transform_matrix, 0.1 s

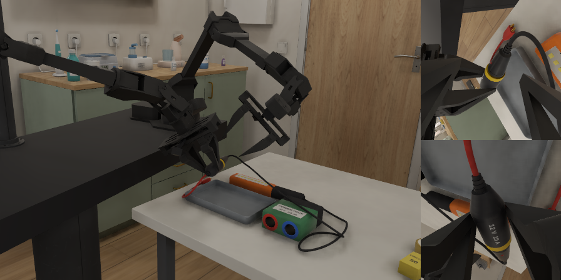R 399 76 65, 49 32 -81, -85 -4 -53, 27. L 418 150 104, -57 -48 -66, 71 11 -69, 57. Camera 783 -650 371, -45 84 -28, 88 48 3
right matrix: 0.202 -0.847 0.492 0.399 -0.947 -0.041 0.318 0.076 -0.249 -0.530 -0.810 0.065; gripper: 0.027
left matrix: -0.406 0.715 -0.569 0.418 0.868 0.107 -0.485 0.150 -0.285 -0.691 -0.664 0.104; gripper: 0.057

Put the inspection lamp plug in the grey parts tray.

right matrix: 0.201 -0.847 0.493 0.399 -0.948 -0.040 0.317 0.076 -0.248 -0.530 -0.811 0.065; gripper: 0.017
left matrix: -0.407 0.715 -0.569 0.417 0.868 0.109 -0.485 0.149 -0.285 -0.691 -0.664 0.103
